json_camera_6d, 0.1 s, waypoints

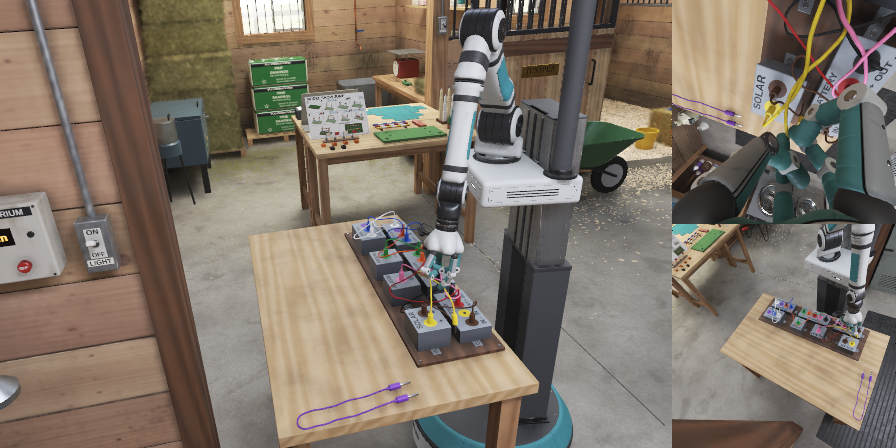R 277 158 1360, -9 97 23, 90 18 -39, 21, tips 0 28 100, 26 -8 109, 9 10 147, -9 10 148, -26 -8 108. Base. Camera 891, -5 -91 -42
{"arm": {"position": [0.277, 0.158, 1.360], "rotation": [0.418, -0.175, 0.892, 0.904, 0.182, -0.388], "gripper": 0.021, "thumb": [0.000, 0.028, 0.100], "index": [0.026, -0.008, 0.109], "middle": [0.009, 0.010, 0.147], "ring": [-0.009, 0.010, 0.148], "little": [-0.026, -0.008, 0.108]}, "base": [0.000, 0.000, 0.000]}

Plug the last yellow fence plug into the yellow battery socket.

{"arm": {"position": [0.286, 0.136, 1.335], "rotation": [0.313, -0.305, 0.900, 0.948, 0.150, -0.279], "gripper": 0.019, "thumb": [0.000, 0.028, 0.100], "index": [0.026, -0.008, 0.109], "middle": [0.007, 0.010, 0.147], "ring": [-0.007, 0.010, 0.147], "little": [-0.025, -0.008, 0.110]}, "base": [0.000, 0.000, 0.000]}
